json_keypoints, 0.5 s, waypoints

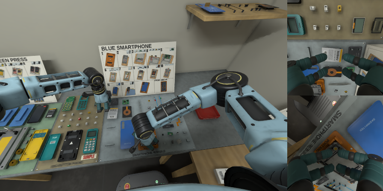R 308 -44 23, 7 -7 -99, 71 70 0, 9, tips 19 -13 107, 19 12 107, -19 9 107, -19 -9 107. L 512 157 75, 0 0 -100, 100 -2 0, 31, tips 19 23 109, 19 -24 109, -19 -24 109, -19 24 109. Base. Head -8 50. Camera 131 -10 600, 64 -8 -77, -13 -99 0
{"right": {"points": [299.0, -35.4, 142.3, 297.6, -54.5, 23.0, 318.0, -34.2, 22.9], "thumb": [18.6, -12.5, 107.4], "index": [18.6, 12.5, 106.5], "middle": [-18.6, 9.4, 106.6], "ring": [-18.6, -9.4, 106.6]}, "left": {"points": [512.3, 157.2, 194.8, 537.4, 156.6, 74.7, 486.7, 157.5, 74.8], "thumb": [18.6, 23.2, 109.0], "index": [18.6, -23.7, 109.1], "middle": [-18.6, -23.7, 108.9], "ring": [-18.6, 23.5, 108.7]}, "base": [0.0, 0.0, 0.000], "head": [-0.131, 0.872]}

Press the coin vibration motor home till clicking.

{"right": {"points": [299.0, -35.3, 144.1, 296.9, -55.1, 24.8, 318.6, -33.5, 24.8], "thumb": [18.6, -13.5, 109.4], "index": [18.6, 13.5, 109.5], "middle": [-18.6, 13.4, 109.6], "ring": [-18.6, -13.5, 109.6]}, "left": {"points": [512.0, 157.4, 194.9, 537.1, 156.8, 74.9, 486.6, 157.7, 74.9], "thumb": [18.6, 23.3, 109.0], "index": [18.6, -23.7, 109.0], "middle": [-18.6, -23.8, 108.8], "ring": [-18.6, 23.6, 108.6]}, "base": [0.1, 0.0, 0.000]}
